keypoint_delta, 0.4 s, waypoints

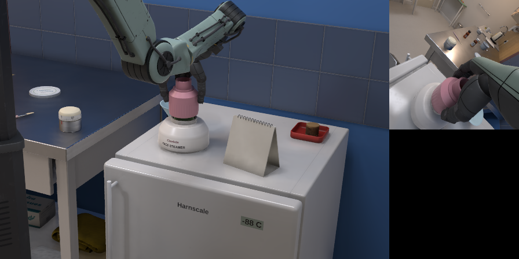R -15 581 1695, 3 100 6, -97 1 23, 75, tips 19 7 149, 31 101 150, 8 101 149, -13 51 67. Base. Camera 731, 1 37 93, 100 -3 0

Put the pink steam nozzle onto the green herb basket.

R499514499488499512514499489t502542493i498478497m500479496r500500500 B500500500
